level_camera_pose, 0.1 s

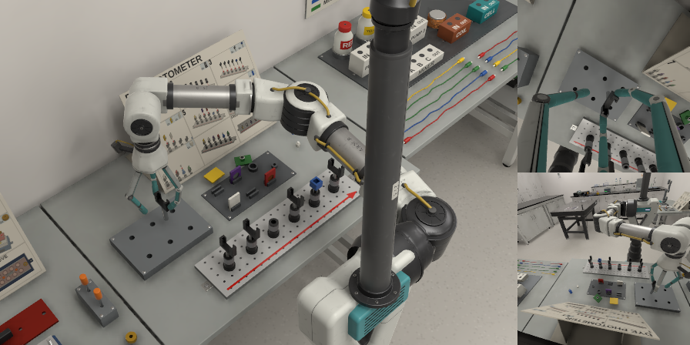R -254 1274 1041, 0 100 0, 74 0 67, 56, tips 0 -38 199, 29 15 201, -29 15 200. Base. Camera 1406, 0 75 67, 100 0 0
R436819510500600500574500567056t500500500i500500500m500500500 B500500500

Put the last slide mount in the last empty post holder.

R454816509500600499574500567041i494499499m506499499
